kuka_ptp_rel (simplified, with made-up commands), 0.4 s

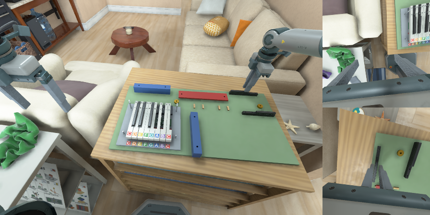R joints 99 38 -119 65 -73 72 -68, 739 -387 64, 0 0 -100, -100 -1 0, 18. L joints 116 78 -97 133 -74 100 -125, 395 399 236, 0 0 -100, 0 -100 0, 128. Torso joints 667. Base. Camera 132 8 587, 64 6 -77, 9 -100 0

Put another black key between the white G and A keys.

R: PTP_REL {A1 -1.32, A2 -0.09, A3 0.23, A4 -0.93, A5 0.18, A6 -0.85, A7 -0.24}
